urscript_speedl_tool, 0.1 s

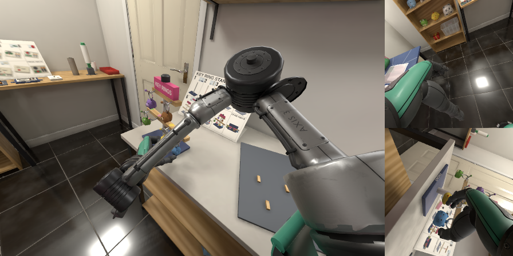R -52 335 332, 69 36 63, -68 1 74, 58, tips 15 10 124, 23 83 126, 6 83 125, -10 41 66, -22 39 60. L -475 103 -198, 9 98 18, 91 -1 -42, 96, tips 15 12 123, 21 -106 124, 4 -106 125, -13 -107 122, -28 -104 102. Base. Head -31 23. Camera 1221, 7 56 83, 99 -12 0

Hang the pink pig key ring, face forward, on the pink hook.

speedl(in_tool([-0.194, -0.040, -0.106, -0.12, 0.07, -0.37]), a=5) # right
rq_move(100) # right
set_thumb([0.000, 0.000, 0.000]) # right
set_index([0.000, 0.000, 0.000]) # right
set_middle([0.000, 0.000, 0.000]) # right
set_ring([0.000, 0.000, 0.000]) # right
set_little([0.000, 0.000, 0.000]) # right
speedl(in_tool([0.000, 0.000, 0.000, 0.00, 0.00, 0.00]), a=5) # left
rq_move(0) # left
set_thumb([0.000, 0.000, 0.000]) # left
set_index([0.000, 0.000, 0.000]) # left
set_middle([0.000, 0.000, 0.000]) # left
set_ring([0.000, 0.000, 0.000]) # left
set_little([0.000, 0.000, 0.000]) # left
set_base([0.000, 0.000, 0.00])
set_head([0.00, 0.00])
